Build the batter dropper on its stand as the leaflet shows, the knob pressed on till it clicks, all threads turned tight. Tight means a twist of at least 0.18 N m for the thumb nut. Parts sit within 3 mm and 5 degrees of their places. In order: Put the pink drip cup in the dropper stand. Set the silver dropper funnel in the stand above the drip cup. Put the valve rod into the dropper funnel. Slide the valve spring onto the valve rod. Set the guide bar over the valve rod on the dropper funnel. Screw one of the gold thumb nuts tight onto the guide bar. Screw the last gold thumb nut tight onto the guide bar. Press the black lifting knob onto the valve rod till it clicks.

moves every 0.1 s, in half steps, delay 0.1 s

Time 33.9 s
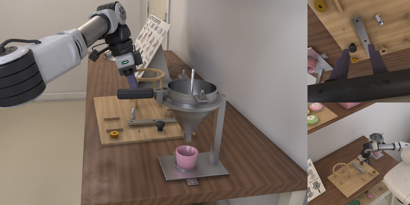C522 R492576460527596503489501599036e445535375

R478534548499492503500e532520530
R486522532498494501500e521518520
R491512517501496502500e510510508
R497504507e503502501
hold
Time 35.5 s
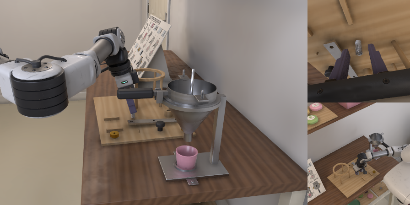C522 R490594472525597505482500598036e453544383

R503506501
hold
R500502500
hold
hold
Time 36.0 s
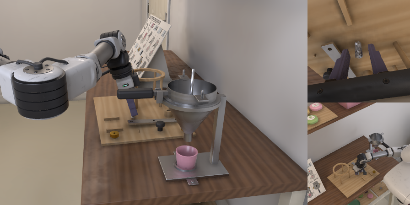C522 R490596473525597505482500598036e453545383

R500500500500500500473
hold
hold
hold
hold
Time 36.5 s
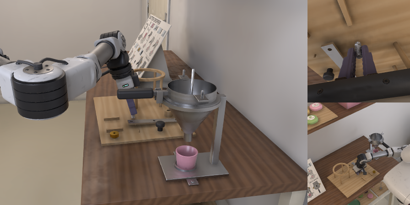C522 R490596472525597505482500598013e453545383

hold
R500498500500500500496
R500492500500500500504
R500482500
R503466493
R509452483
R519440465500502500500e484478481
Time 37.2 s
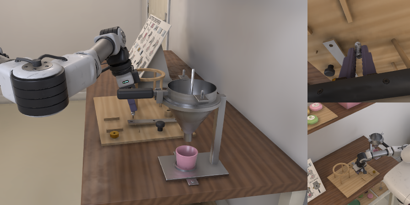C522 R490592472525597505482500598013e453542382

R525430452499504498500
R532426441500506500500
R537424434500506500500
R540424430500506500500
R539424428498506501500
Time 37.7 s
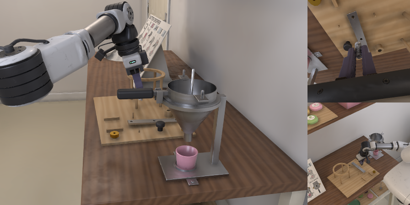C522 R499571457525597504486499599013e444532374

R539426428498506501500
R539428428499506498500
R541432424499506498500
R543436423500506500500e473452490
R544438422500506500500e475450494
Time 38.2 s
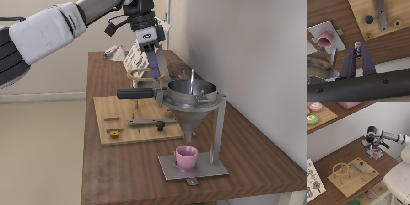C522 R508553438525597503491500600013e439525371

R545440420499506498500
R547442418499506498500
R548446420498506501500
R542452430498506501500
R533462443499506498500
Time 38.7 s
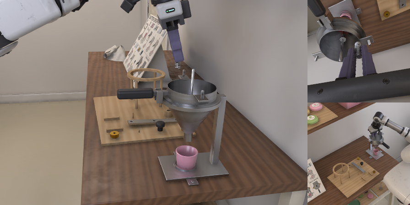C522 R521535414524597502496499600013e436514372

R521478462
R513490478
R507496491
hold
hold
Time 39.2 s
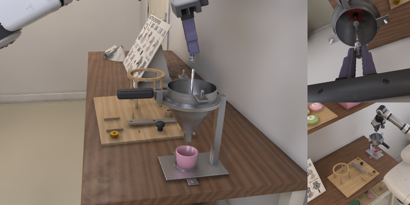C522 R526531407525597501498500600013e437513373

R503502501
R503506501
R503510501
R502510499
R502512499
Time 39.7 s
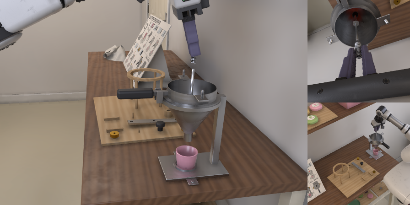C522 R526532407525597501498500600013e437513373

R502514499
R500520500
R500528500
R500540500
R500552500
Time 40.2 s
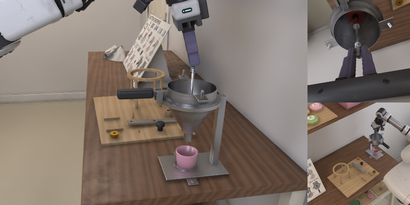C522 R526539407525597501498500600013e436517371

R500560500
R500560500
R500550500
R500536500
R500522500
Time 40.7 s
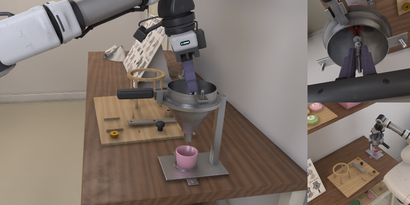C522 R526553407525597501498500600013e435524369

R502510499
R500504500
hold
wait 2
R500500500500500500527
hold
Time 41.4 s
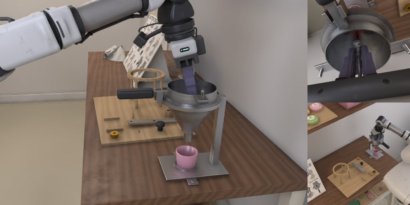C522 R526555407525597501498500600013e435525368

hold
hold
hold
hold
R499494498
R497486499
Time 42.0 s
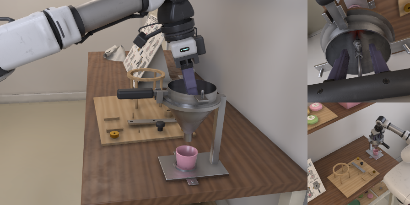C522 R526555407525597501498500600040e435525368

R491474501
R484462505
R470458513499500503500
R456464524499498505500
R447482536500494507500
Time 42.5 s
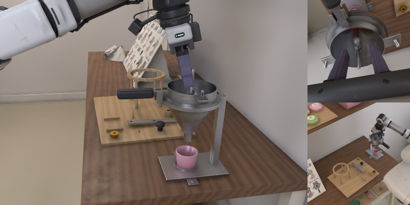C522 R523547408525597500499500600040e433521368

R438504549501494509500
R440524559501494509500e486482497
R450540565500492512500e498482504
R468552568500492512500e519500512
R488562570499492510500
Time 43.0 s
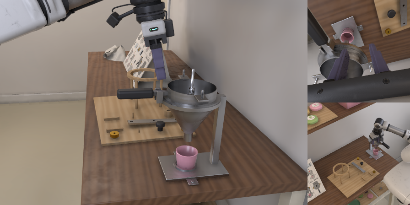C522 R507551424516599501492500600040e432517368

R501566572499492510500
R506568573499494510500
R508570572499494510500
R510572571499492510500
R508572572500492512500
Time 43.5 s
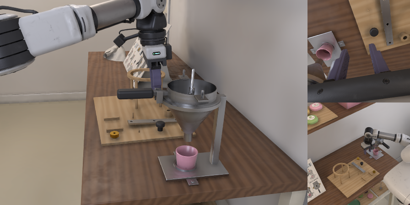C522 R508569443506600500485501599040e446524378

R508570572500492512500
R507564566499490510500
R506556557497492511500
R504542542498494508500
R503528528499496505500
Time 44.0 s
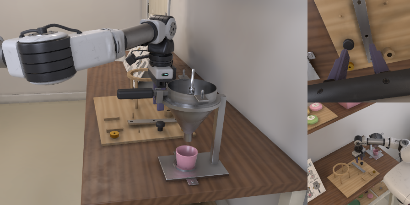C522 R510587461495600499478500597040e459531391

R502514515
R500506504501498502500
hold
hold
hold
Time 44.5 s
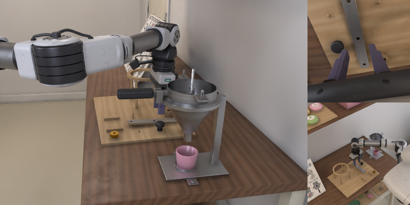C522 R510590464493600499476500597040e460532392

R498506501
R498516501
R497528499
R496536500
R496538500
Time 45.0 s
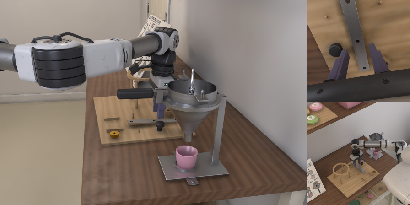C522 R509595464493600499476500597040e460535392

R497534499
R499522498
R497512499
hold
hold
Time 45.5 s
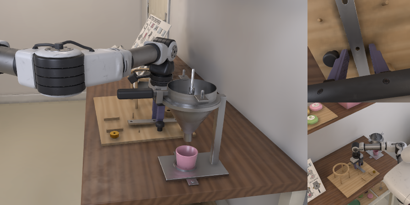C522 R509601464493600499476500597040e460538392

hold
R502500499500500500460
hold
R500500500
hold
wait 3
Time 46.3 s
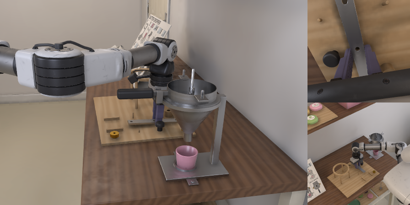C522 R509601464493600499476500597024e460538392

hold
R500496500
R500490500
R501474497500504500500
R500454493500510500500
R502434487499516498500
R501420483499524498500
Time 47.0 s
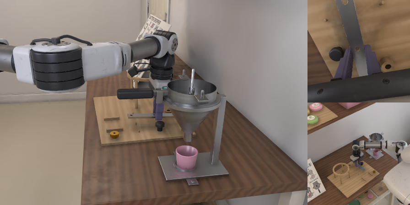C522 R509591462494600499483500598024e459533391

R501412478500530500500
R502406476500534500500
R502404473499536498500
R502406473499534498500
R502406473500534500500
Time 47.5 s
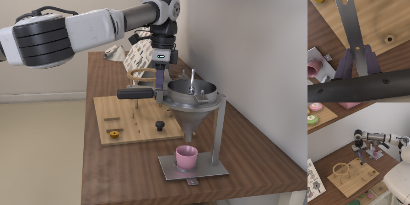C522 R509569456495600500511501599024e455522388

R502406473500536500500
R502406473499536498500
R502408473499536498500
R503418466500536500500
R502434457500534500500
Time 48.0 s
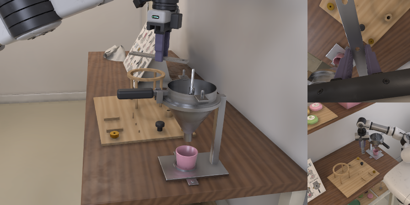C522 R510541447496600501547501588024e449506388

R503458447499534498500
R503478435499536498500
R505494427500536500500
R510502427500534500500
R513506432497534499500
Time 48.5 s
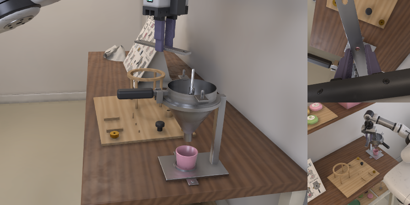C522 R511536430497600502573501568024e441503381

R517504439497536499500
R522500443499536498500
R523500444499536498500
R522500447497534499500
R523500449498534501500
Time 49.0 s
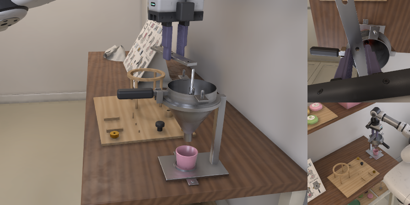C522 R517537414498600501592501540024e438503379

R521502453500532500500
R518504459499528498500
R512504470499520498500
R509502483500512500500
R504502491500506500500
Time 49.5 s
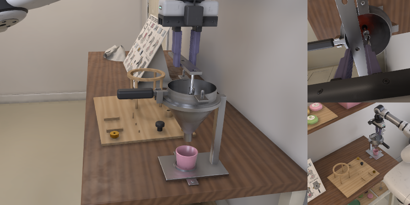C522 R521538404499600501598501519024e439503379

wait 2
R500498500
hold
R503498501
R507500503
R512500504500502500500
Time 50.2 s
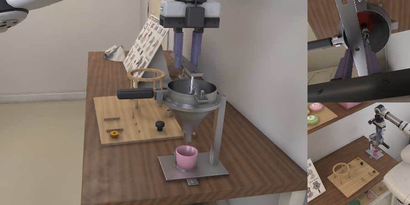C522 R521538404499600501598501517024e439504379

R518502503
R517504501
R515504502500502500500
R511506503
R505508501
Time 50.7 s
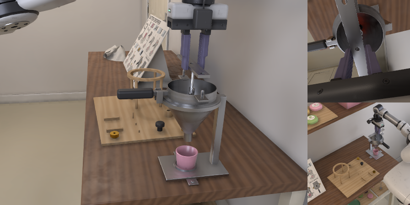C522 R526539405498600501599502516024e443505382

R500510500
R500514500
R500520500
R500522500
R499522498
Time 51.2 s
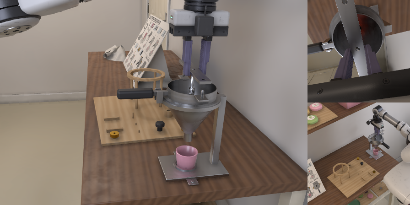C522 R526543405498600500599501516024e443506381

R499522498
R500522500
R501520502
R500514500
R500508500
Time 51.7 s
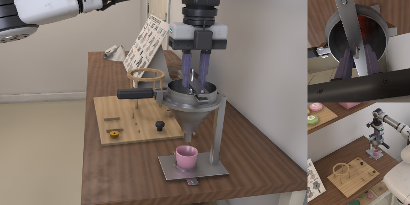C522 R526549405498600501599501516024e443509380

R498504501
R498502501
R500502500
hold
hold
R500504500500500500520
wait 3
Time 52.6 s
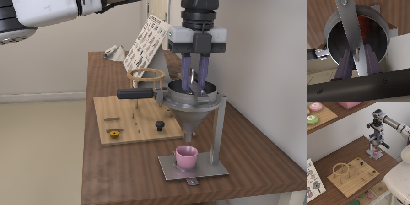C522 R526550405499600500599501516024e442510379

hold
hold
R500494500
R500484500
R499474505
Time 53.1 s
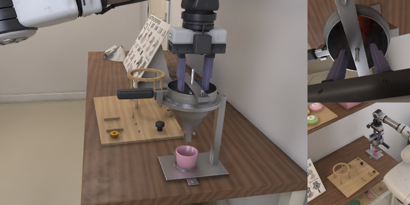C522 R526550405499600500599501516044e442509379

R492464514
R483462531
R474468550
R467480569
R459492583501500502500
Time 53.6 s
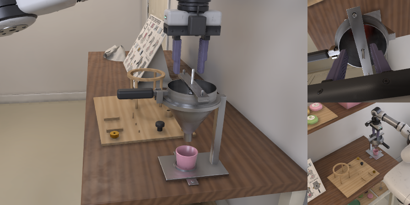C522 R522541413499600500599501516044e441504381

R451508583
R448522573
R447540555e484502484
R444560538e475510473
R442576523
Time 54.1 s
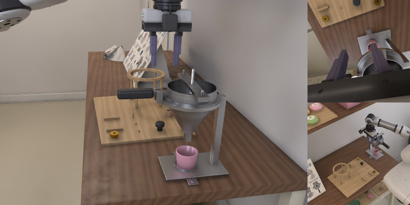C522 R508547432499600500599501516044e438504378

R441582514
R440584513502498499500
R442586512
R441588510
R440586513500498500500
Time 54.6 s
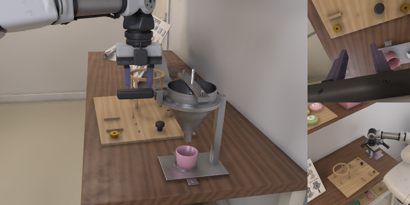C522 R494568436499600500599501516044e432510371

R443578513
R451568511500498500500
R462552506
R474534506
R485518506
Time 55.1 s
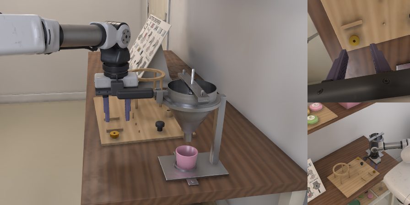C522 R480588439500600500598500518044e428518366

R494506501500498500500
hold
hold
hold
R500508500
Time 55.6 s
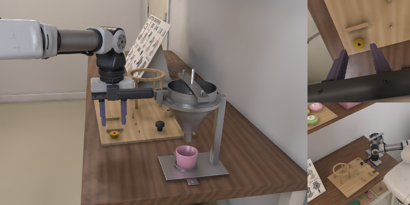C522 R478590440500600500598500518044e428519366

R502516499
R502526499
R500534500
R500536500
R500532500
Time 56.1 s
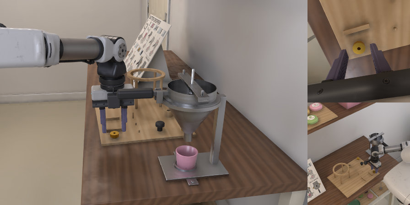C522 R478596440500600500598500518044e429521365

R500522500
R500512500
hold
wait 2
R500500500500500500460
R500500500500500500460
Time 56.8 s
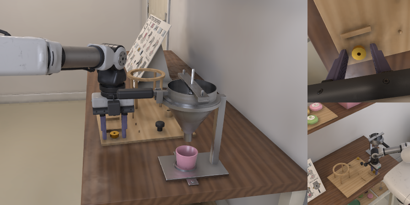C522 R478601439500600500598500518044e430524365

R500500500500500500460
R500500500500500500462
hold
hold
R500496500
R500490500
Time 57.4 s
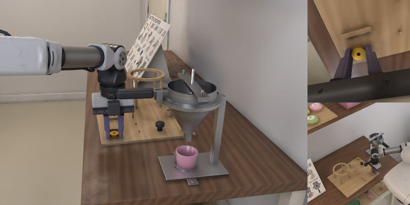C522 R478601439500600500598500518025e430524365

R504476500
R512462497
R522446494
R533430489
R541420487
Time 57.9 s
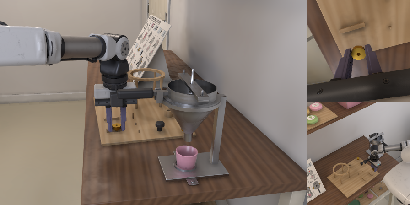C522 R480592439500600500598500518025e429520366

R549416485
R553416483
R553416480
R554418477
R556418476
